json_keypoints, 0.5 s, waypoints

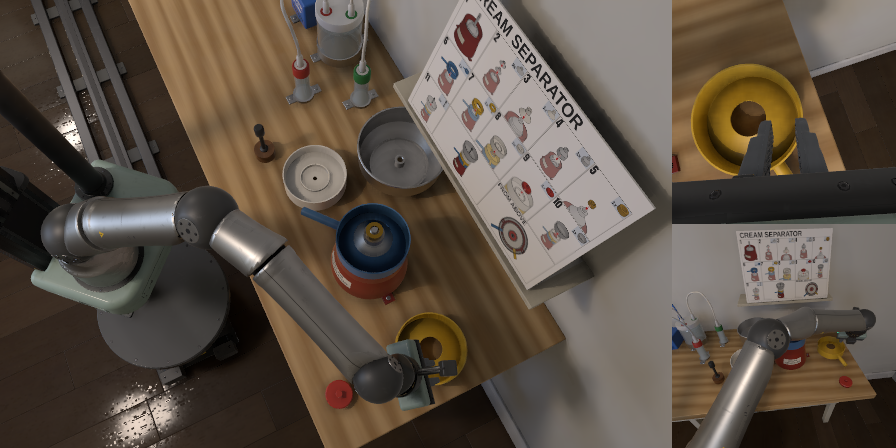R 780 -34 881, 44 26 -86, 50 -87 0, 21. Base. Camera 647 -172 1934, -11 33 -94, 95 31 -1
{"arm": {"points": [727.0, -64.2, 984.0, 769.9, -15.9, 880.8, 790.2, -51.1, 880.7]}, "base": [0.0, 0.0, 0.000]}

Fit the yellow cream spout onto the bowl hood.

{"arm": {"points": [746.5, -73.4, 957.2, 789.6, -28.9, 852.4, 807.8, -65.2, 852.4]}, "base": [-0.1, 0.1, 0.000]}
